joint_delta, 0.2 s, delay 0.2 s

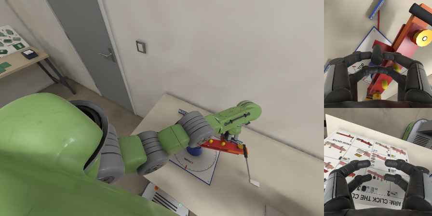R joints 73 -2 87 21 131 133 -50, 215 -649 242, 0 0 -100, -30 95 0, 28, tips 18 -22 130, 18 22 130, -18 22 130, -18 -22 130. L joints -34 42 41 2 32 -102 106, 561 -135 170, -1 0 -100, -77 -64 0, 17, tips 18 14 130, 18 -19 130, -18 -5 129, -18 5 129. Torso joints 812. Base. Camera 97 34 851, 52 31 -79, 51 -86 0

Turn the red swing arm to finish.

R500500500500500500500501t500500500i500501500m500500500r500500500 L544534462493492519612485t500485491i500522486m500520485r500480485 B500500500
